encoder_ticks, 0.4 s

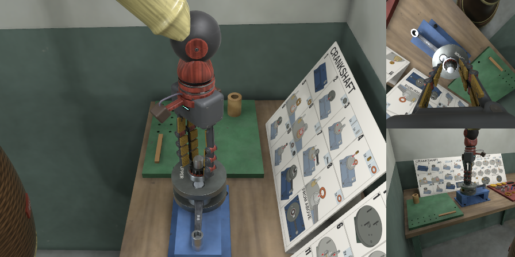R joints 16 16 32 88 0 44 -38, 584 -154 166, -1 0 -100, -39 92 0, 48. Torso joints 302. Camera 418 -713 743, 21 74 -64, 95 -31 -4
2224,2233,2410,3050,2044,2552,1611,48,302

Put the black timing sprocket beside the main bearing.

2225,2211,2401,3058,2044,2570,1611,48,302
